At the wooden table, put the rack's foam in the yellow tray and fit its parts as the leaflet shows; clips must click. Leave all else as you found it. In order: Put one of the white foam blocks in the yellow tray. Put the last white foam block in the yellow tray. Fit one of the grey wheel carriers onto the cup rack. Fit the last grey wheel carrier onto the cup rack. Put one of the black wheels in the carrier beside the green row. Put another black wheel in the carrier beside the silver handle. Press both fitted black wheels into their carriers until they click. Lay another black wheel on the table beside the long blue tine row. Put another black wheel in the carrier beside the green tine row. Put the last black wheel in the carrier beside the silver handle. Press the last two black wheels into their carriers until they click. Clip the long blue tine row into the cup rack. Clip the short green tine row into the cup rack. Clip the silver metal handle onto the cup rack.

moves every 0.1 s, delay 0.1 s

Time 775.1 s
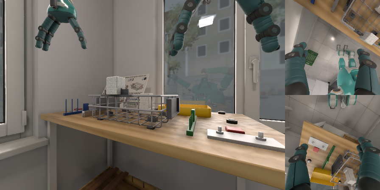C500 R530478291501600500400501503126t500425646i512574647m488574647e603433281 L428456340500600499600500497126t500575645i512426647m488426647e395424279 E502500

hold
R500498500 L500497500
R500492499e499503506 L500491499e498502504
R500485499501500500500e498502510 L500484499501500500500e497499506
R500479500e497496508 L500479499e498493505
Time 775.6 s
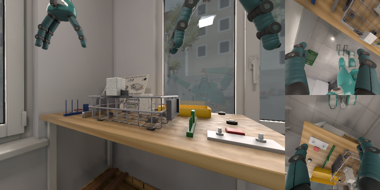C500 R530477290500600500400500503126t500425646i512574647m488574647e602436283 L428455340500600500600500497126t500575645i512426647m488426647e394426280 E502500

R500474500e496490505 L500473499e502488505
R500472499e496486503 L500471499e504484504
R500474499e497484500 L500474499501500500500e503482501
R500479500501500500500e498484499 L500478499e502482499
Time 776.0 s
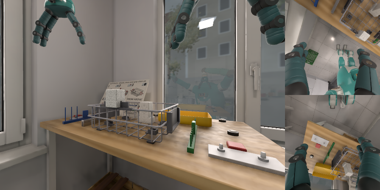C500 R530476289501600501400501503126t500425646i512574647m488574647e601441283 L428453338500600501600500497126t500575645i512426647m488426647e395431281 E502500

R500481499e498483497 L500480499e503480498
R500479499e498482496 L500479499e504479497
R500481499e498484496 L500481499e504481497
R500483500e499485496 L500482500e504482497
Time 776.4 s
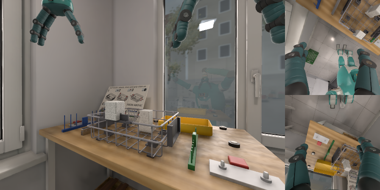C500 R530476287501600502400500503126t500425646i512574647m488574647e600443280 L428453336500600501600500497126t500575645i512426647m488426647e396432278 E502500

R500482500e498484494 L500481500e504481497
R500480500e498481492 L500480500e506479495
R500482500e498483491 L500482500e508481495
R500486501e498488492 L501487501e509484496
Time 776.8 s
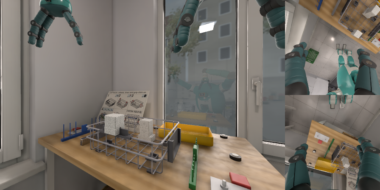C500 R530479286500600502400500503126t500425646i512574647m488574647e599447276 L428456335500600501600500497126t500575645i512426647m488426647e399434275 E502500

R500490502499500500500e497491491 L501492503499500500500e510485496
R500496503e497498493 L500500505e510490497
R500503502498500500500e498505499 L500506505499500500500
L500506503
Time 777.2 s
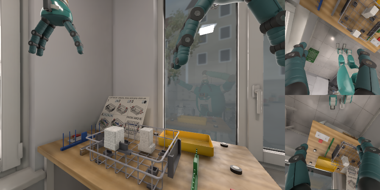C500 R530486286500600500400500503126t500425646i512574647m488574647e598454272 L428464335500600500600500497126t500575645i512426647m488426647e403438273 E502500

R500501501
hold
L500495497500500500500
B501501498
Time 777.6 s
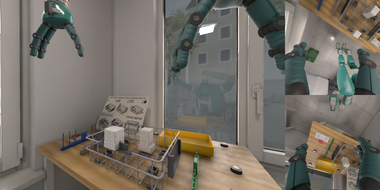C500 R530486286500600499400500503126t500425646i512574647m488574647e598455273 L428464336500600499600500497126t500575645i512426647m488426647e404438274 E502500

B504505493
B509510485
B514516476
B519521469
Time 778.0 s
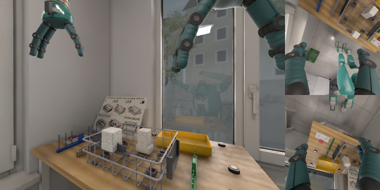C500 R530486286500600499400500503126t500425646i512574647m488574647e598455273 L428464336500600499600500497126t500575645i512426647m488426647e403438274 E502500

B523526462
B526529456
L499500501 B528531452
B530533450
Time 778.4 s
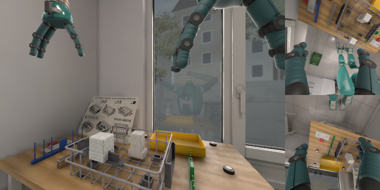C500 R530486286500600499400500503126t500425646i512574647m488574647e598455273 L428464336500600499600500497126t500575645i512426647m488426647e404438271 E502500

B532534448
B532534448
B530532450
R501500500 B528530453
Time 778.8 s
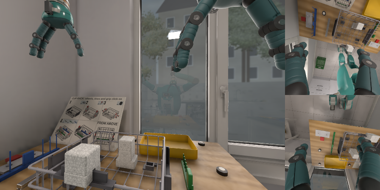C500 R530486286500600499400500503126t500425646i512574647m488574647e599454273 L428464336500600499600500497126t500575645i512426647m488426647e404438270 E502500

B525528457
B522524463
B518520469
B514515477
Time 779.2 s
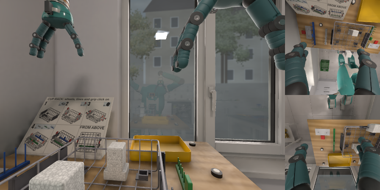C500 R530486286501600499400501503126t500425646i512574647m488574647e598455272 L428464336500600499600500497126t500575645i512426647m488426647e404438274 E502500

B508510485
B503504494
hold
hold
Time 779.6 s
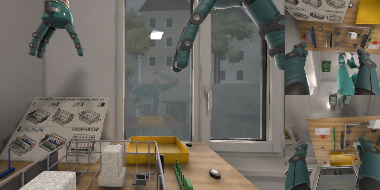C500 R530486286501600499400501503126t500425646i512574647m488574647e598455272 L428464336500600499600500497126t500575645i512426647m488426647e404438274 E502500

hold
hold
hold
hold
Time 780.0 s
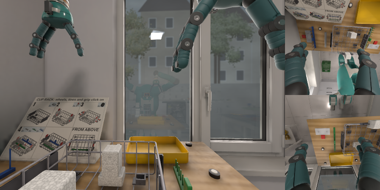C500 R530486286500600499400500503126t500425646i512574647m488574647e598455272 L428464336500600499600500497126t500575645i512426647m488426647e404438274 E502500

hold
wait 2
E501501
E508517
E522545
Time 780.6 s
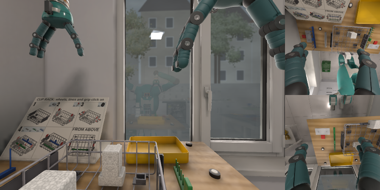C500 R530486286500600499400500503126t500425646i512574647m488574647e598454272 L428464336500600499600500497126t500575645i512426647m488426647e404438274 E502500

E537576
E547596
E547596
E536575
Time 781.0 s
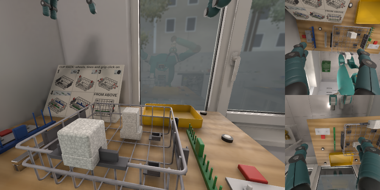C518 R539479280500600499402500519126t500425646i512574647m488574647e604447256 L446456345500600499598500481126t500575645i512426647m488426647e412431288 E511518

hold
hold
hold
hold
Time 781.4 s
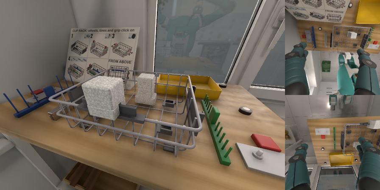C530 R544474277500600499404500528126t500425646i512574647m488574647e606442246 L458452350500600499596500472126t500575645i512426647m488426647e419426297 E516530

hold
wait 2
R495503501500504501500t500507500i500493500m500493500
R489506502500508502500t500512500i500488500m500488500e497494501
R481509503500513503500t500511500i500489500m500489500e494490502
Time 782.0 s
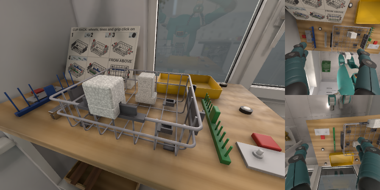C530 R542475277499600499405500532124t500429646i512570647m488570647e606442247 L458452351500600499596500472126t500575645i512426647m488426647e419426297 E516530

R474512505500519504500t500509499i500490499m500490499e490494507
R467517506500525505500t500507500i500489500m500489500
R463520507500528506500t500506500i500489500m500489500
R460520507500529506500t500506500i500488500m500488500
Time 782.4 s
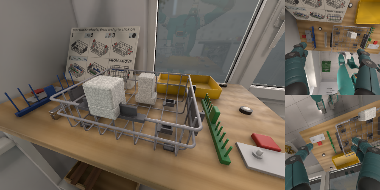C530 R530481279493600500420495560098t500441646i512556647m488556647e602440250 L458452351500600499596500472126t500575645i512426647m488426647e419426297 E516530

R460520507499530507500t500506500i500489500m500489500
R460520506498530507500t500507500i500489500m500489500e480510518
R460520507497530507500t500508500i500495500m500495500
R460521507497530508500t500509500i500496500m500496500
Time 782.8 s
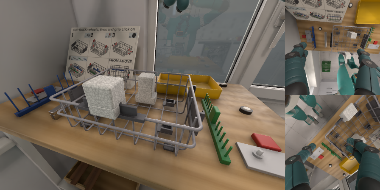C530 R512490282485599503455490589078t500448646i512543647m488543647e593443258 L458452351500600499596500472126t500575645i512426647m488426647e419426297 E516530

R461521507497529508500t500509500i500498500m500498500
R461520507496529508500t500501500i500496500m500496500
R461519507495529508500t500513499i500486498m500486498
R466518506495526507500t500503500i500499500m500499500
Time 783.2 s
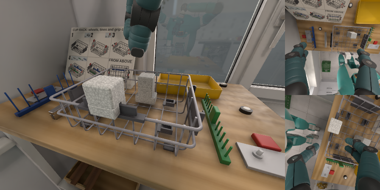C530 R495499286476597506498493600067t500455646i512540647m488540647e583447265 L458452351500600499596500472126t500575645i512426647m488426647e419426297 E516530

R472515505496521506500t500513498i500493499m500493499
R480511503498515505500t500497500i500507501m500507501
R487507502499510503500t500497500i500505500m500505500
R494503501
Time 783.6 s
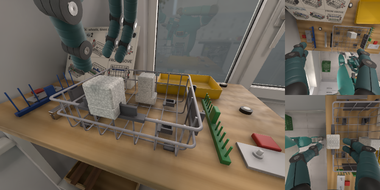C530 R483505288471595509527499596055t500463645i512536646m488536646e575451269 L458452351500600499596500472126t500575645i512426647m488426647e419426297 E516530

R498500500
R500499500500500500500
hold
hold
R501508500
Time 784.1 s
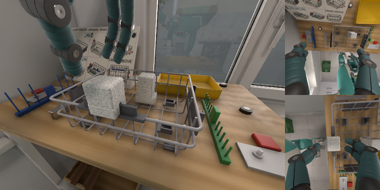C530 R482505288471595509529500596063t500459645i512540646m488540646e573452269 L458452351500600499596500472126t500575645i512426647m488426647e419426297 E516530

R501516500
R501520501499500500500
R501519501e502508501
R501516501
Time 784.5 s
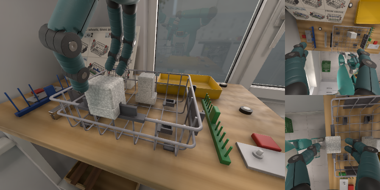C530 R483512288471595508529501596063t500459645i512540646m488540646e573455270 L458452351500600499596500472126t500575645i512426647m488426647e419426297 E516530

R501511500
R500506500
R500502500
hold
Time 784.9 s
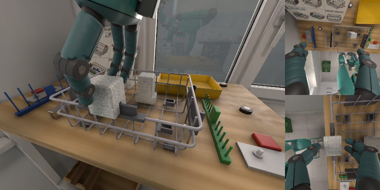C530 R483516288471595508529501596063t500459645i512540646m488540646e574457270 L458452351500600499596500472126t500575645i512426647m488426647e419426297 E516530

hold
R500501500t500505500i500495500m500495500
R500503500
Rt500505500i500495500m500495500
Rt500505500i500495500m500495500
Rt500505500i500495500m500495500
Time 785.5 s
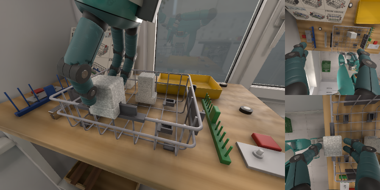C530 R483517288471595508529501596054t500464646i512536646m488536646e574457270 L458452351500600499596500472126t500575645i512426647m488426647e419426297 E516530

Rt500505500i500495500m500495500
Rt500505500i500495500m500495500
Rt500505500i500495500m500495500
Rt500505500i500495500m500495500
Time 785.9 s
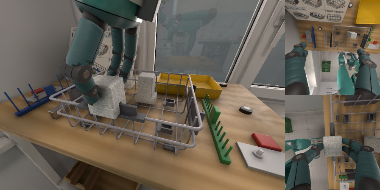C530 R483517288471595508529501596043t500470646i512530647m488530647e574457270 L458452351500600499596500472126t500575645i512426647m488426647e419426297 E516530

Rt500501500i500499500m500499500
Rt500504499i500497499m500497499
Rt500508498i500494499m500494499
Rt500511497i500492498m500492498
R500498500
R500490500t500511497i500491498m500491498
R500479501m500491498
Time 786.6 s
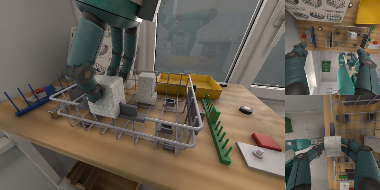C530 R483516288471595508529501596036t500474645i512527646m488528646e574457270 L458452351500600499596500472126t500575645i512426647m488426647e419426297 E516530

R501470502i500491498m500491498
R505466505500502500500t500510497
R520476518499510498500
R536489533498517498500
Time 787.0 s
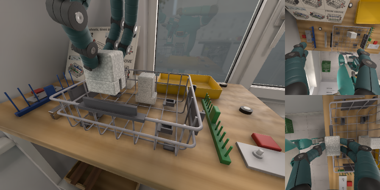C530 R485504290471595509532500595032t500475645i512525646m488525646e574451269 L458452350500600499596500472126t500575645i512426647m488426647e419426297 E516530

R545497541498521498500e521495491
R547500543498523497500e518495491
R546500543499523498500e515497493
R547501542499523498500e513500494
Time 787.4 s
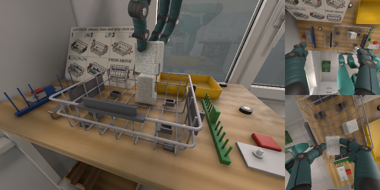C530 R504502308479597514561502580031t500477644i512524646m488525646e582449266 L458452350500600499596500472126t500575645i512426647m488426647e419426297 E516530

R548502542500523498500t500509498i500492499m500492499e510501495
R547501543501523498500e506500497
R546504543501523499500e502502499
R545509542501524499500e498505502
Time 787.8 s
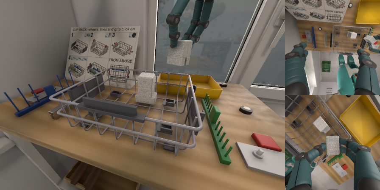C530 R525503327487597520584501554029t500477645i512524646m488524646e587449263 L458452351500600499596500472126t500575645i512426647m488426647e419426297 E516530

R542517539501524499500e496509503
R540531536502525499500e495517506
R535541532503524500500e495522506
R530548528504523500500
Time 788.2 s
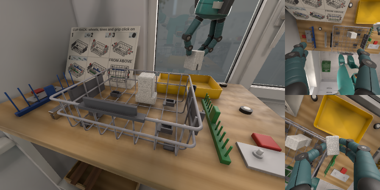C530 R544513344496597525598499520029t500477645i512523646m488523646e585453265 L458452351500600499596500472126t500575645i512426647m488426647e419426297 E516530

R526552524504523500500t500510497i500492498m500492498
R523552522504522500500
R519546519503518500500
R514537514503513500500
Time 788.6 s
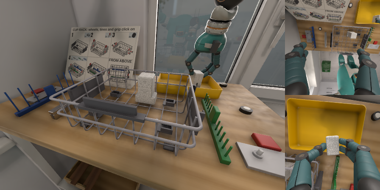C530 R556535354504596529599500486028t500478645i512523646m488523646e581466268 L458452351500600499596500472126t500575645i512426647m488426647e419426297 E516530

R507525508502507500500
R502516502501503500500
R499509499
R499506499
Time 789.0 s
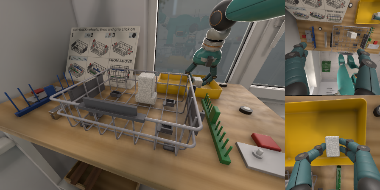C530 R558543357507595531597500476027t500478645i512522646m488523646e576474269 L458452350500600499596500472126t500575645i512426647m488426647e419426297 E516530

hold
hold
Rt500506499i500494499m500494499 L505506499502500499500t500496500i500504500m500504500
Rt500502500i500498500m500498500 L510515496504500499500t500488500i500512500m500512500e485501496
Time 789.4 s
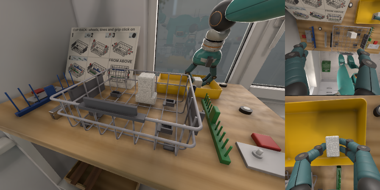C530 R558543357507595531597500476026t500478644i512522646m488522646e576474269 L458452351500600499596500472126t500575645i512426647m488426647e419426297 E516530

R499505499t500499500i500501500m500501500 L517527492507500498500t500488500i500512500m500512500e478503495
Rt500498500i500502500m500502500 L524536488509500497500t500490500i500511500m500511500
Rt500497500i500503500m500503500 L528543486511500496500t500493500i500511500m500511500
Rt500496500i500504500m500504500 L530546485512500496500t500494500i500511500m500511500
